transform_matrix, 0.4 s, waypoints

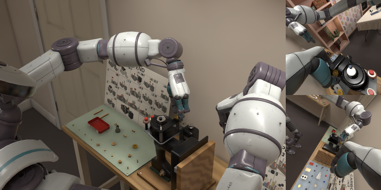R 676 -410 1178, -2 -17 -99, 11 98 -17, 0, tips 21 49 152, 25 66 155, 9 55 85. L 719 -132 1097, -3 -7 -100, 41 91 -7, 20, tips 21 -30 153, 22 -86 155, 9 -54 92. Base. Camera -111 -908 1948, 53 63 -56, 75 -67 -4
right matrix: -0.993 0.113 -0.022 0.676 0.115 0.980 -0.165 -0.410 0.003 -0.167 -0.986 1.178; gripper: 0.000; thumb: 0.021 0.049 0.152; index: 0.025 0.066 0.155; middle: 0.009 0.055 0.085
left matrix: -0.914 0.406 -0.030 0.719 0.407 0.911 -0.067 -0.132 0.000 -0.074 -0.997 1.097; gripper: 0.020; thumb: 0.021 -0.030 0.153; index: 0.022 -0.086 0.155; middle: 0.009 -0.054 0.092
base: 0.000 0.000 0.000

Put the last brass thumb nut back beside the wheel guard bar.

right matrix: -0.993 0.113 -0.022 0.676 0.115 0.980 -0.165 -0.411 0.003 -0.166 -0.986 1.179; thumb: 0.021 0.051 0.152; index: 0.026 0.063 0.154; middle: 0.009 0.054 0.086
left matrix: -0.916 0.399 -0.030 0.718 0.400 0.914 -0.068 -0.113 0.001 -0.075 -0.997 1.131; gripper: 0.021; index: 0.022 -0.087 0.155; middle: 0.009 -0.054 0.093
base: 0.000 0.000 -0.001
